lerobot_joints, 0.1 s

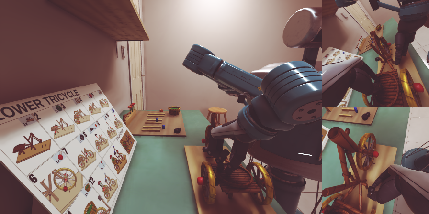R joints 132 16 -114 125 82 -84 -90, 495 -107 848, 84 0 -54, -49 -42 -76, 3, tips 16 34 124, 16 60 125, 6 45 62. L joints 110 -9 -80 34 117 -81 -65, 597 -97 891, 0 -1 -100, 29 96 -1, 0, tips 15 -38 124, 16 -57 125, 6 -44 74. Torso joints 136. Base. Camera 923 10 1121, -69 -67 -25, -69 72 -1
{"right_j1.pos": 132.4, "right_j2.pos": 16.4, "right_j3.pos": -114.2, "right_j4.pos": 125.4, "right_j5.pos": 82.5, "right_j6.pos": -83.8, "right_j7.pos": -90.5, "right_grip.pos": 3, "right_thumb_x.pos": 15.9, "right_thumb_y.pos": 33.9, "right_thumb_z.pos": 124.3, "right_index_x.pos": 16.2, "right_index_y.pos": 59.6, "right_index_z.pos": 125.5, "right_middle_x.pos": 6.3, "right_middle_y.pos": 44.7, "right_middle_z.pos": 62.5, "left_j1.pos": 110.1, "left_j2.pos": -8.8, "left_j3.pos": -79.9, "left_j4.pos": 34.0, "left_j5.pos": 117.1, "left_j6.pos": -80.7, "left_j7.pos": -64.8, "left_grip.pos": 0, "left_thumb_x.pos": 15.3, "left_thumb_y.pos": -37.7, "left_thumb_z.pos": 124.3, "left_index_x.pos": 15.9, "left_index_y.pos": -56.7, "left_index_z.pos": 125.5, "left_middle_x.pos": 6.2, "left_middle_y.pos": -43.5, "left_middle_z.pos": 74.3, "t1.pos": 136.4, "forward.pos": 0.0, "left.pos": 0.0, "turn_left.pos": 0.0}

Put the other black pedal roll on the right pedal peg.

{"right_j1.pos": 132.4, "right_j2.pos": 16.7, "right_j3.pos": -114.3, "right_j4.pos": 125.2, "right_j5.pos": 82.5, "right_j6.pos": -83.8, "right_j7.pos": -90.9, "right_grip.pos": 0, "right_thumb_x.pos": 17.0, "right_thumb_y.pos": 47.1, "right_thumb_z.pos": 120.3, "right_index_x.pos": 18.2, "right_index_y.pos": 45.9, "right_index_z.pos": 120.6, "right_middle_x.pos": 6.3, "right_middle_y.pos": 44.7, "right_middle_z.pos": 62.4, "left_j1.pos": 108.8, "left_j2.pos": -9.5, "left_j3.pos": -80.5, "left_j4.pos": 32.6, "left_j5.pos": 116.5, "left_j6.pos": -80.4, "left_j7.pos": -66.0, "left_grip.pos": 4, "left_thumb_x.pos": 14.3, "left_thumb_y.pos": -33.5, "left_thumb_z.pos": 125.2, "left_index_x.pos": 14.9, "left_index_y.pos": -62.2, "left_index_z.pos": 127.3, "left_middle_x.pos": 6.2, "left_middle_y.pos": -43.6, "left_middle_z.pos": 73.6, "t1.pos": 135.5, "forward.pos": 0.0, "left.pos": 0.0, "turn_left.pos": 0.0}
